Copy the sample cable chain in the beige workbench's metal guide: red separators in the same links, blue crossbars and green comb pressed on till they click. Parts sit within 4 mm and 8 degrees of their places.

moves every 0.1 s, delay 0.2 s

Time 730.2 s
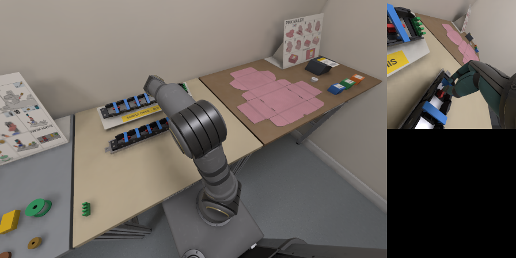C551 R491614373509599506588490547001t513530604i513551605m506538553e501548290 E473552

R500504501499500500500
R500508501498499501500
R500509501
R500508501
R500507501
R500506501
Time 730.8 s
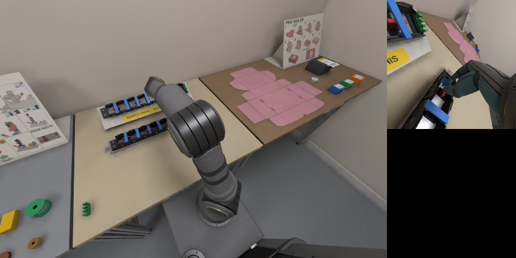C551 R491617373508600504587491548001t513530604i513551605m506538553e501549291 E473552

R500505501
R500504500
hold
hold
hold
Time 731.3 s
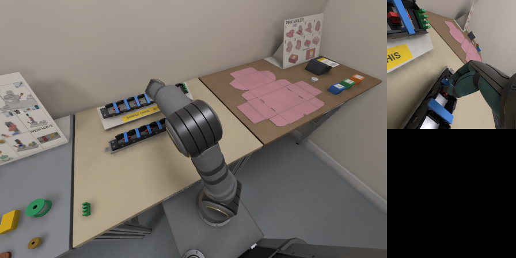C551 R490619374508600504587491548001t513530604i513551605m506538553e500549291 E473552

R501500501t500507498i501493498
Rt500502499i500498499
Rt500499500i500501500
Rt500499500i500501500
Rt500498500i500502500
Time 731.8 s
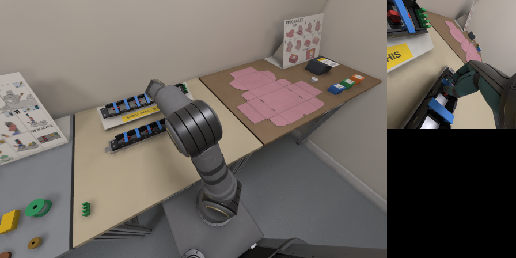C551 R491620374508600504587491548002t513530604i513551605m506538553e500549291 E473552

Rt500498500i500502500
Rt500497500i500503500
Rt500496500i500502500m500499502
Rt500496500m500499506
Rm500498506
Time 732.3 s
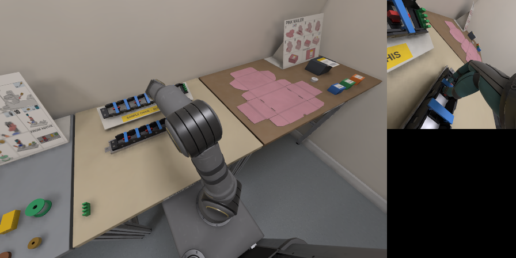C551 R491620374508600504587491548006t512527604i513554605m506538553e500549291 E473552

R500499500m500499506
R500494500m499500504
R500488500500499500500t501496500i500504500
R501485501500494500500t501493500i500507500
R501484502500488501500t500494500m500501501
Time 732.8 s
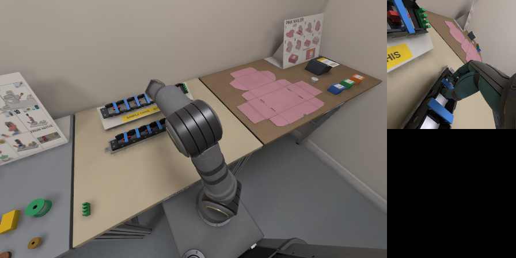C551 R491619373508600504587491548010t512523604i513555605m506536560e500549291 E473552

R501488502500479501500t500496500
R501493503499472501500m500500501
R501496503499466501500
R501498504499463501500
R501499504499461501500
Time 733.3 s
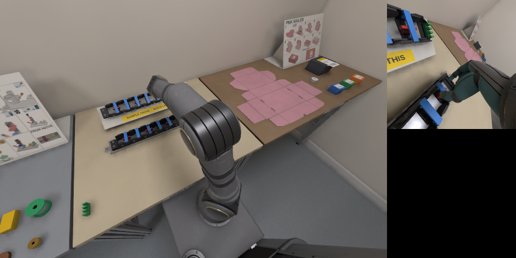C551 R491614374506600505575492566020t513517604i513562605m505537562e508546288 E473552

R500500504499460501500
R501500504499460501500
R501501504499461501500
R501501504499464501500
R501502504499468500500
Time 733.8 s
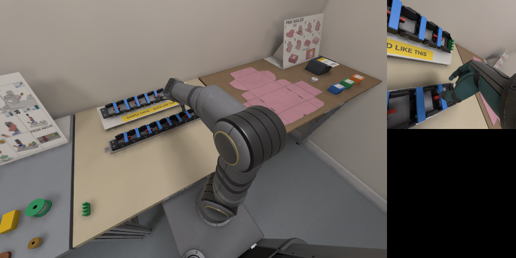C551 R491613376502600505527495596020t513516604i513562605m505536562e522544282 E473552

R501504503499475500500
R501507503499481500500
R501509502
R500509501500495500500
R500510500
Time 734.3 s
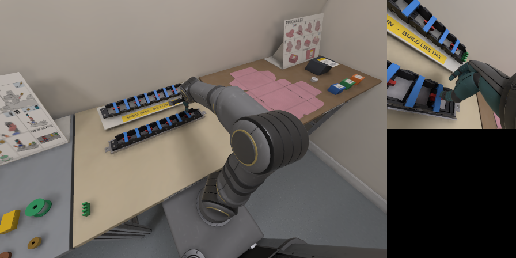C551 R491615377499600504483496598020t513516604i513562605m505536562e528544282 E473552

R500512500
R501514500
R501516501
hold
hold
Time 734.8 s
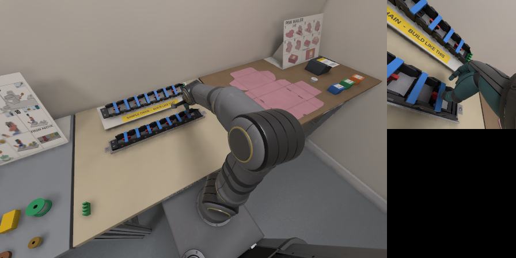C551 R490618377499600504478496597020t513517604i513562605m505536562e527544283 E473552

hold
R500510502t500498502
R500505502
R501501502e507501499
R500497500t500493502i500504501
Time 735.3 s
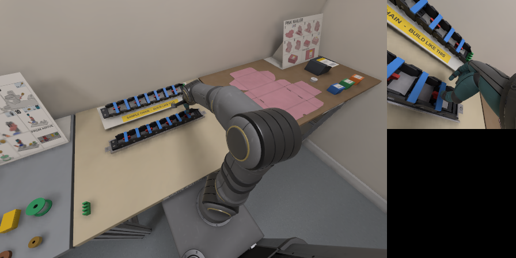C551 R490618377499600502478498598019t513517603i513562605m505536562e526544284 E473552

R494492492501499500500t500487501i500509501
R487487482t500486500
R478487470500498500500t500494499
R470491459500497500500t500500499
R463495450500496500500
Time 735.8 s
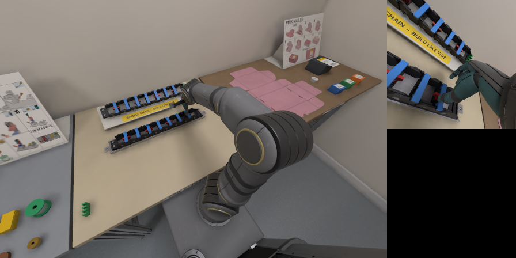C551 R490617376499600503478497597033t513507606i513570606m505536562e532546283 E473552

R459497444499496500500t500502500
R457497442499496500500t500501500
R456498441499496500500e508502495
R456498440499496500500
R456499440499495500500
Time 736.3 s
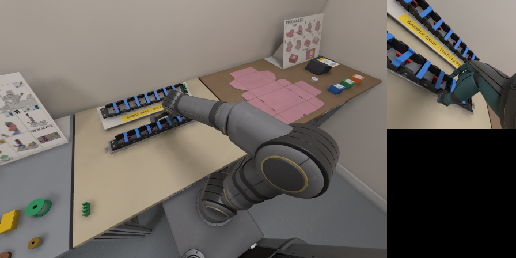C551 R474614355499600503473497596034t513507605i513571606m505536562e539548276 E473552

R456499440498495500500
R456500440498495499500
R456500440498496499500
R456500440499496500500
R456501440499496500500
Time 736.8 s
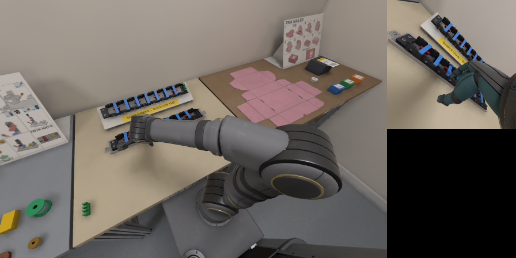C551 R454612327499600503466497594034t513507605i513571606m505536562e537546274 E473552

R456502440499495500500
R456502440498495500500
R457502441498496500500
R457503441498496500500
R457503442499496501500
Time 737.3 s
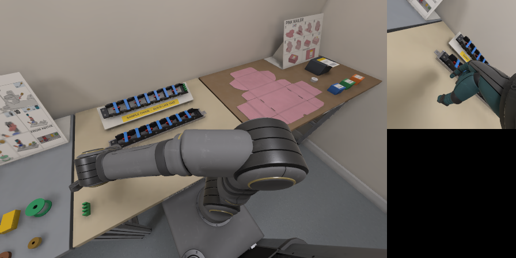C551 R435612300500600502460498592034t513507605i513571606m505536562e523544275 E473552

R461503446499496501500
R466502453499496501500
R473502463
R480501473499497500500
R489501485
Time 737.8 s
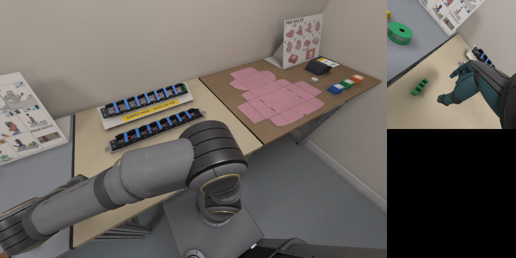C551 R417613276500600501455500590034t513507605i513571606m505536562e504546275 E473552

R495500494
hold
hold
hold
hold
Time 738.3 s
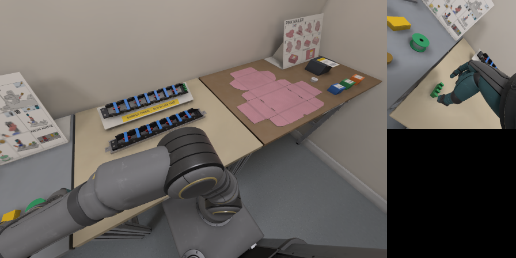C551 R412614268500600500453500588034t513507605i513571606m505536562e498548274 E473552

hold
R502499502
hold
hold
R501499502
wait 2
R501508502
R501517502500501501500
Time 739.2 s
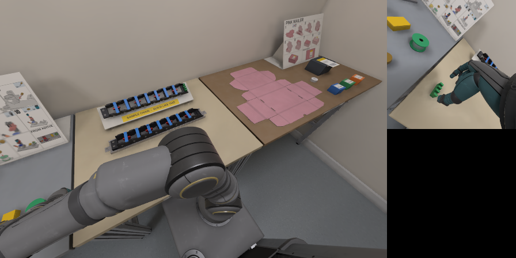C551 R412614269500600500453500588034t513507605i513571606m505536562e498548274 E473552

R501522502
R501521501t500502500i500499500
R501516501500500500500t500504500i500497500
R501511501
R501506501t500504500i500497500
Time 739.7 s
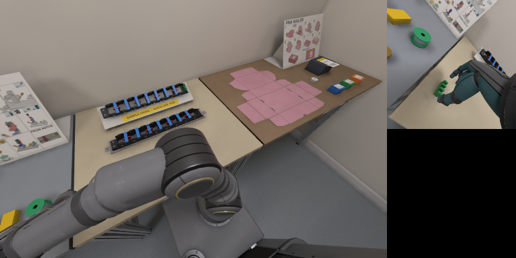C551 R412620269500600500454500589034t513507605i513571606m505536562e497549274 E473552

Rt500504500i500496500
Rt500504500i500496500
Rt500504500i500495500
Rt500504500i500494500
Rt500504500i500493500
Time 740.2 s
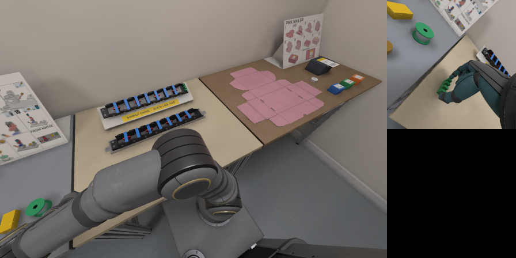C551 R412623269500600500454500589025t513513605i513566606m505536562e496549274 E473552

Rt500501499i500497499
Rt500506499i500494498m500500499
Rt500511498i501490497m500500497
Rt500514498i501488498
R500494501t501513498m500500497
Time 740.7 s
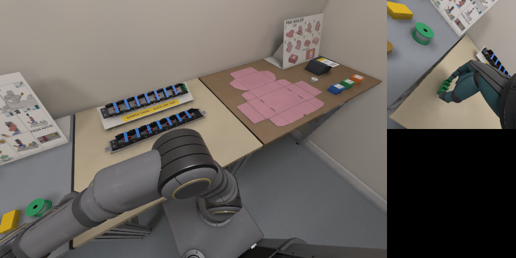C551 R412623269500600500454500589022t513514604i513562605m505536562e496549274 E473552

R500489501i501488498m500500497
R501487501
R502488503m500500497
R507486509
R515484518
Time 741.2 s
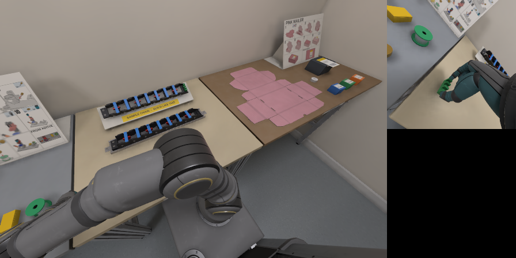C551 R412621269500600500454500589020t513516605i513561605m505536558e497549274 E473552

R526486530501500500500m500500498
R534489540
R541492548501500500500
R546493553501500501500m500501498
R548494555e555498500
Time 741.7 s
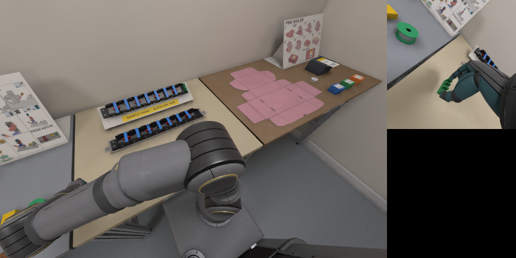C551 R420615278499600501454499589020t513516605i513561605m505537554e507545275 E473552

R549494556502501501500e553502500
R548494556
R548495556502500500500
R548495556
R549496556502500500500
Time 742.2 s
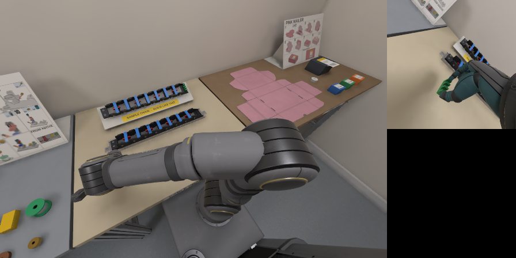C551 R440612301498600503454497589021t513516605i513561605m505537553e531545275 E473552

R549496556
R548496556502501500500e531513495
R548497556502500500500e526513497
R548498556502500500500e522511498
R548498556502500500500e517509499
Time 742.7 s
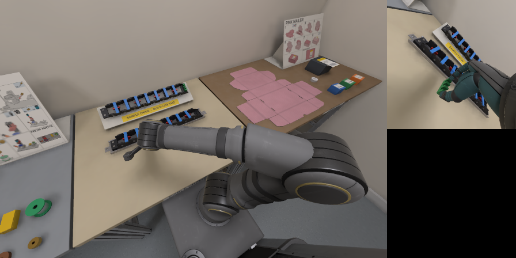C551 R460611325497600504454495588021t513516605i513561605m505537553e548550272 E473552

R548498556e513507502
R548498557502501500500e511506506
R549499557502501500500
R549499557502501500500
R548499556502500500500
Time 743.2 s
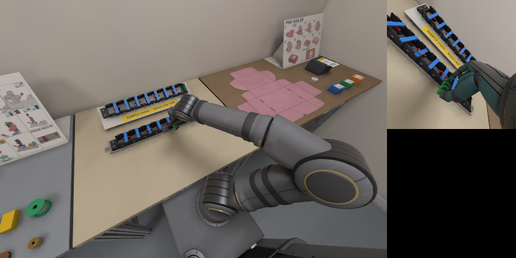C551 R481610349496600506453493588021t513516605i513561605m505537553e556554273 E473552

R544500551502500500500e509506521
R538502546e509507521
R530508536502501500500e507507519
R522513528
R513512516
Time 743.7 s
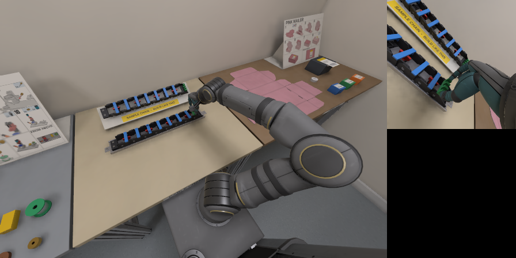C551 R501610372495600508453491588021t513516605i513561605m505537553e560557281 E473552

R506506508
hold
R500500501
hold
hold
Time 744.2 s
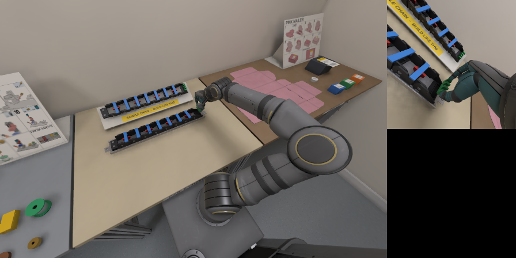C551 R508615380495599509454489588021t513516605i513561605m505537553e562560286 E473552

R500505500500500501500
R500510500
R500513500
R499512500
R499510500
R500507500
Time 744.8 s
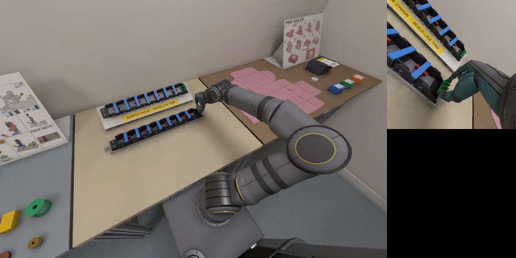C551 R508618380494599509454489588021t513516605i513561605m505537553e562560287 E473552

R501505500
R501503499499500500500
R500502500496500499500t500512497
R499502502493500497500
R498502503493500496500
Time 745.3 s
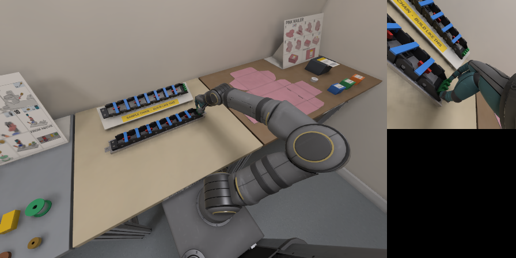C551 R508621380494599509454489588021t513516605i513561605m505537553e561560287 E473552

R498502503494500497500
R499500502496500498500
hold
R500500501
hold
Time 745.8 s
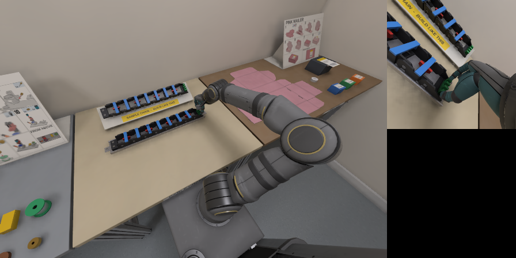C551 R507622380498600501454499589021t513516604i513561605m505537553e560559291 E473552

hold
hold
hold
R499501500
hold
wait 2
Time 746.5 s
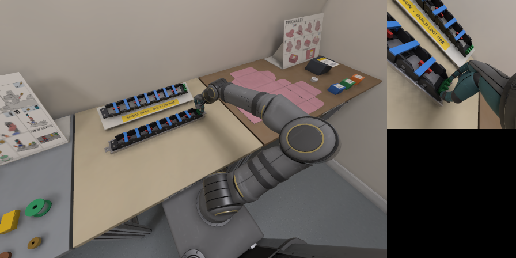C551 R507622381498600500454499589021t513516604i513561605m505537553e560559292 E473552

Rt500509499i501491498
Rt500503500i500497500
Rt500499500i500501500
Rt500499500
Rt500498500i500502500
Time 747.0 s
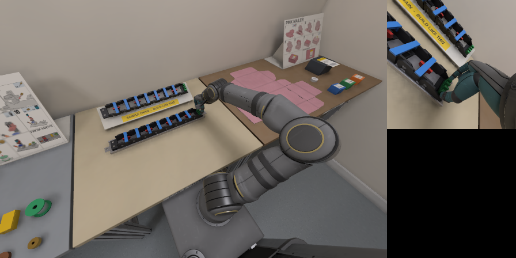C551 R507622380498600500454499589022t512515604i512562605m505537553e560559292 E473552

Rt500498500i500502500
Rt500495500i500506500m500500502
Rm500499505
Rt501498500m500500505
Rm500500505
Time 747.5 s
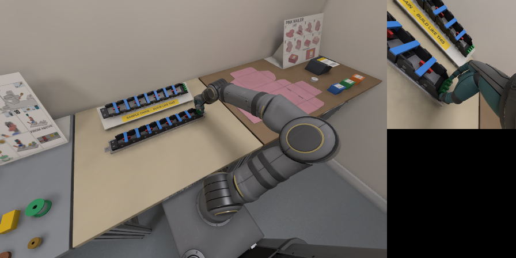C551 R507622380498600500454499589028t512511604i512567606m505537554e560559292 E473552

R500498500m500500505
R500492500
R499487502m500500503
R496487508501500500500
R492491515502500500500
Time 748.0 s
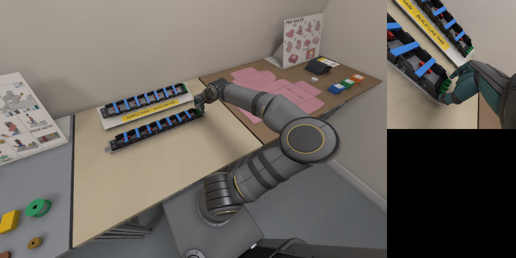C551 R507621380498600500454499589030t513510604i512569605m505537561e560559291 E473552

R490497517502500500500
R491501516503500500500
R494504510
R497506505
R499510502
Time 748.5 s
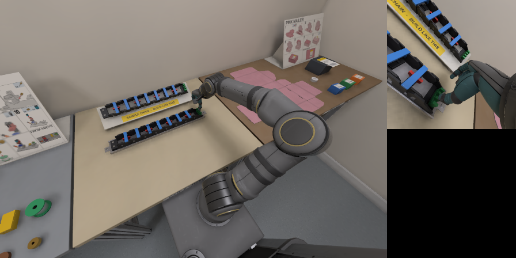C551 R504619386498600503454497589030t513510604i512569605m505537562e557558295 E473552

R500513501
R500513500
R501514500
R501513500t499498501
Rt500497502
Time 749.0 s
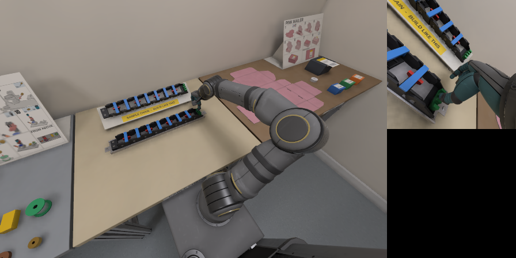C551 R502620385498600503454496589028t513512604i512569605m505537562e555557295 E473552

Rt500496502
Rt500495502
hold
R502511501t500492501i500502500
R502501501t501484500i501508500
R502487500t501476499i500513500
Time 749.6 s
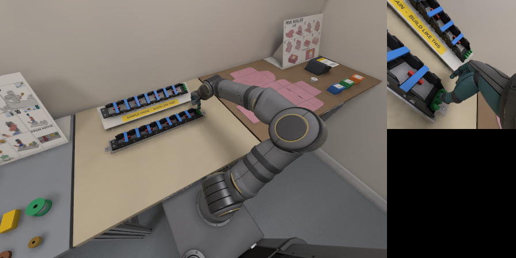C551 R502620385499600502454497589028t512513604i512569605m505537562e555557296 E473552

R505469494t501469494i500516499e510502486
R508454485t501468491i500513498
R513448476t500485495
R516449469t499502501
R518458467t499508504
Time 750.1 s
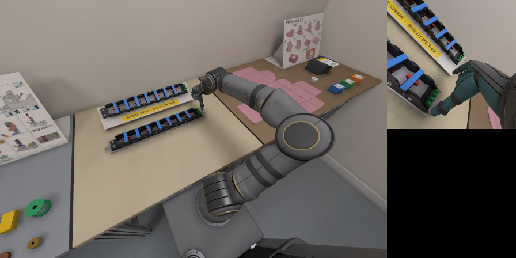C551 R505610384499600503454496589068t514482600i513588604m505537562e558558293 E473552

R516469469t500508503
R512480477
R508489484t500502501
R504495492
R502498497
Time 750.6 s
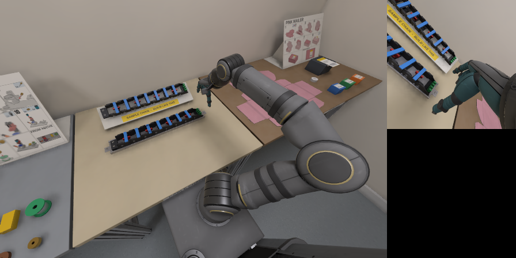C551 R512595372498600504454496589061t513489603i513589604m505537562e563561280 E473552

hold
hold
hold
R490502497501500497500t500503501i500497501e497497501
R478504493503500493500t500505501i500495501
R461507488505500488500i500496501
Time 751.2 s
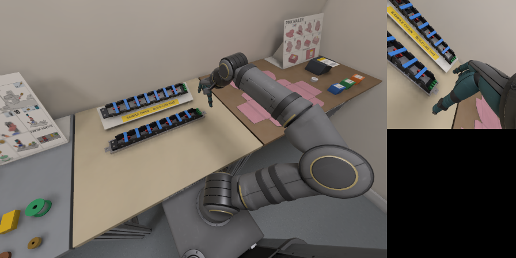C551 R513595370498600504454496589061t513489603i513589604m505537562e564561278 E473552

R449509484507500485500t500505501i500495501
R438512480508501482500e456474499
R433515478509501480500t500507501i500492501m500500499e449475504
R430518477510500479500t500502500i500498500m500499500
R429519477510500478500t500504501i500496501
